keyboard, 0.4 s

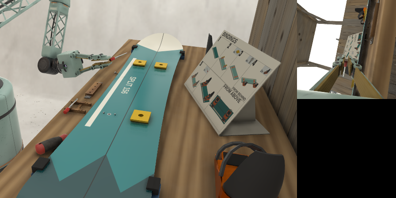R -171 437 1217, 91 -26 -33, 24 97 -9, 12. Base. Camera 483, 3 46 89, 100 -7 0

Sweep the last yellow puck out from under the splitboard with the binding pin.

> d1 r19 s1 x12
